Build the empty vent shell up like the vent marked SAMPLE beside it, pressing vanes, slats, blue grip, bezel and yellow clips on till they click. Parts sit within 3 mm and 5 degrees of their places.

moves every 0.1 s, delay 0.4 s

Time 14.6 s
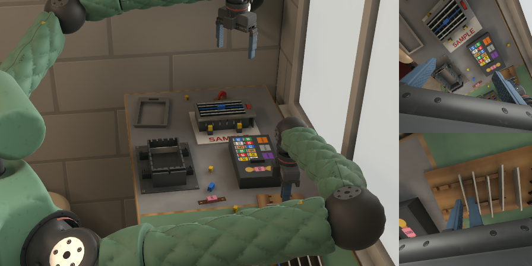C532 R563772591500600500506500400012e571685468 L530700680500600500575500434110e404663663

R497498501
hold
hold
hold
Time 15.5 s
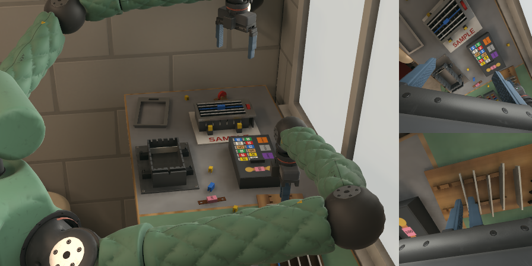C532 R563772591500600500506500400012e571685469 L530700680500600500576500434110e404663663

R499501500500501500488
hold
R498498500
hold
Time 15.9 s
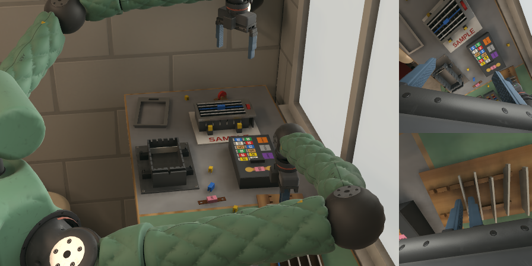C532 R563777591500600500506500400012e572686470 L530700680500600500576500434110e404663663

R499496500
R499488500
R499476500
R498463500e497490501
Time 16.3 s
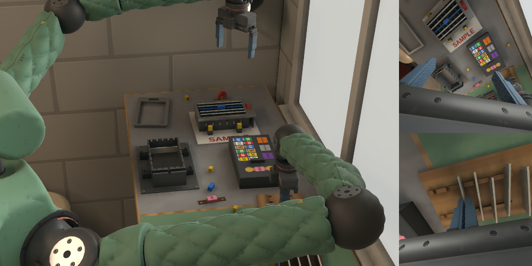C532 R563778591500600500505500400002e572686470 L530700680500600500576500434110e404663663

R495456502e495484503
R485459509500499500500
R473465518
R462480526500499500500e495486536
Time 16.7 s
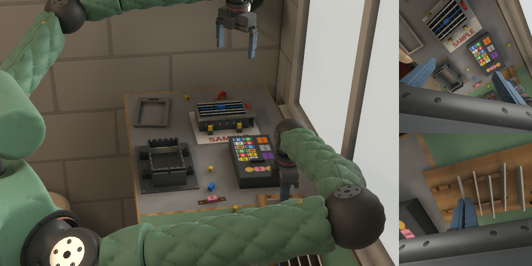C532 R563771591500600500505500400002e572685469 L530700680500600500576500434110e404663663

R453492532500498500500e494486546
R449498534e494490551
R449499535500498500500e493492552
R449499534e491494552
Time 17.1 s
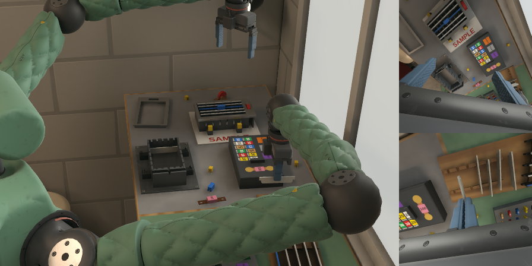C532 R557757595500600500506500400002e569677471 L529700680500600500576500434110e404663663

R448498535501498500500e488494554
R449498535501498500500e486495554
R448498536500498500500e484497556
R448498535500498500500e482498555
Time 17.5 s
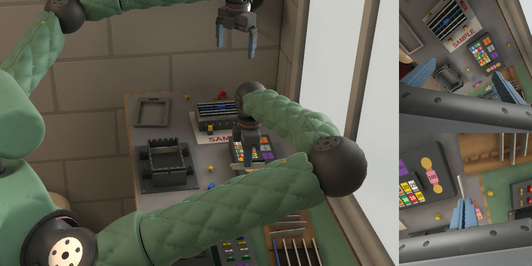C532 R534755611500600500509500400002e566671489 L530700680500600500576500434110e404663663

R448499534e480499554
R449498534501498500500e478500553
R448498535e476502554
R450499534500498500500e475504552
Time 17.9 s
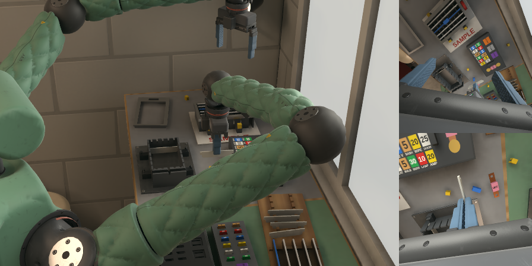C532 R516755624500600500511500401002e559666510 L530700680500600500576500434110e404663663

R452500532e475506549
R460506527501499500500e478510543
R471513520501499500500e484513534
R483518511e492516524
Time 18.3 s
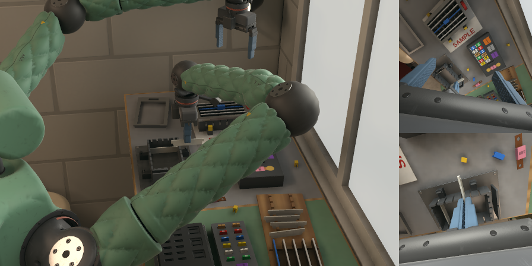C532 R494755639501600500513500401002e549664531 L529700680500600500576500434110e404663663

R493518504e498516515
R499510500e502513508
Re502509504
hold
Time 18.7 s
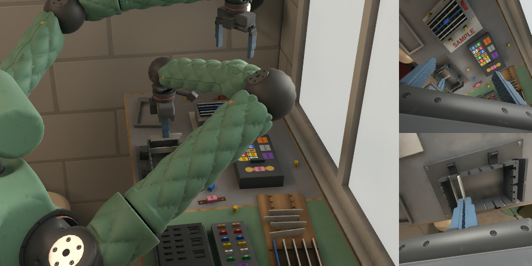C532 R476759652501600500516500401002e540665548 L529700680500600500575500434110e404663663

R500499498
hold
hold
R501499498
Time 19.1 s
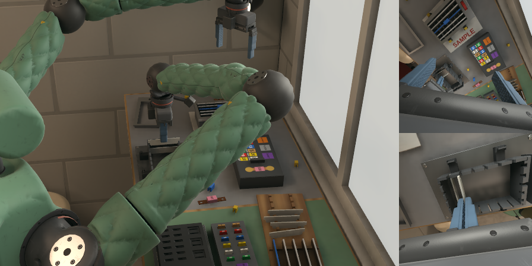C532 R475763652500600500516500401002e539667551 L529700680500600500576500434110e404663663

hold
R501498498
hold
hold
hold
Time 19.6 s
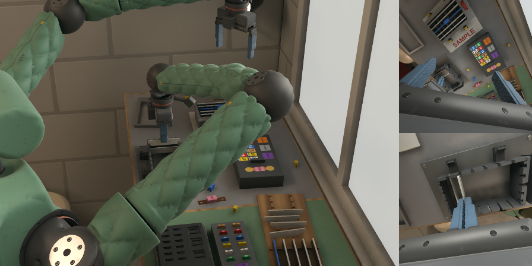C532 R476764652501600500516500401002e539667551 L529700680500600500576500434110e404663663

R499503499
R499508499500499501500
R499510499
R500509499500500500500
R500510499
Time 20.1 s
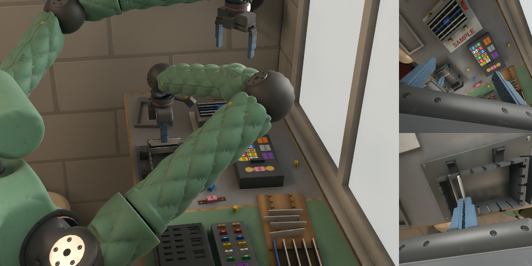C532 R476764652501600500516500401002e539667550 L529700680500600500576500434110e404663663

R499511499
R499513499
R499512499e500511508
R500511499e500510507
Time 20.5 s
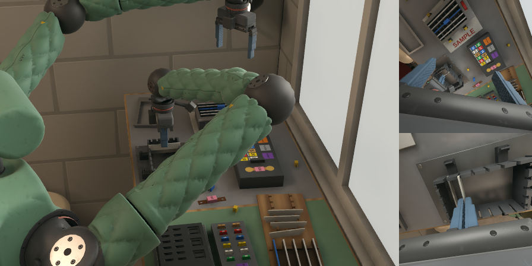C532 R476768652500600500516500401002e540670551 L529700680500600500576500434110e404663663

R500509499
R500509499
R500510499
R500511499
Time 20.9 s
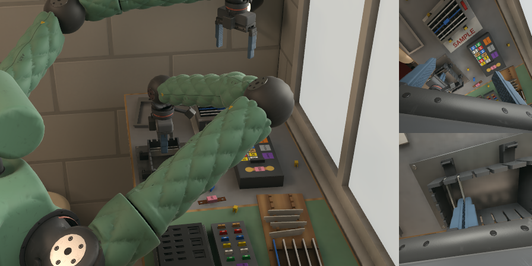C532 R476774652500600500516500401002e540672553 L529700680500600500576500434110e404663663

hold
R500506499
R500502499
R500499499
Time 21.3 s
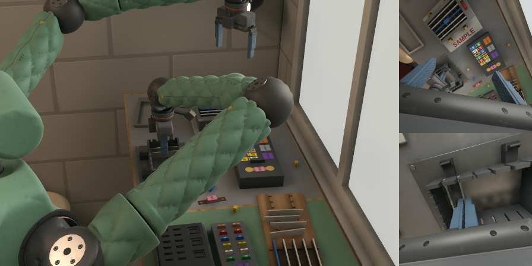C532 R475775652500600501516501401002e540673554 L529700679500600500576500434110e404663663

R500497499
hold
hold
hold
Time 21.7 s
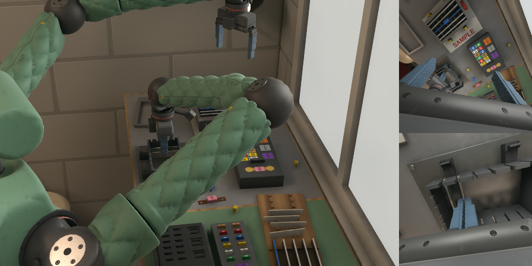C532 R476775652500600500516500401002e540673554 L529701680500600500576500434110e405664663

hold
R500497499500500500510
R500497499500500500507
hold
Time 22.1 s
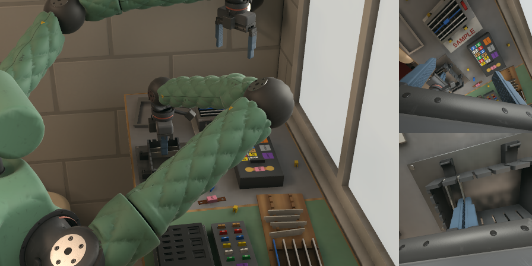C532 R476775652500600500516500401002e540673554 L529700680500600500576500434110e404663663

hold
R500497499
R500488499
R501476498
R506465493e503489488
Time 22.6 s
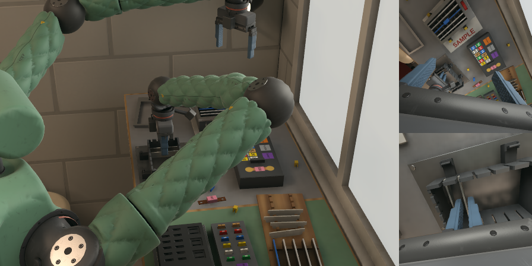C532 R476775652500600500516500401011e540673553 L529700680500600500576500434110e404663663

R514462487500501500504e508487480
R529471476e518493469
R542486466500501500500e527502460
R549496462500502500500e530507455
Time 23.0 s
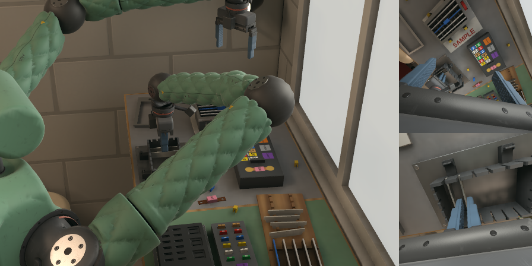C532 R476770652500600500516500401008e540671552 L529700680500600500576500434110e404663663

R551498460500502500500e529508453
R550499460500502500500e527509453
R550498460e525511452
R548498461500502500500e522513454
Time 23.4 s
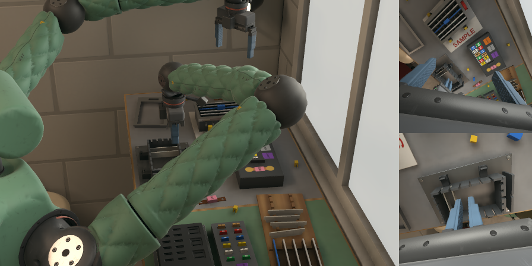C532 R487759643500600500515500401012e546665538 L529700680500600500575500434110e404663663

R549499461e519513454
R550499461499502500500e517514454
R548499462e515515456
R548499462500502499500e512514456
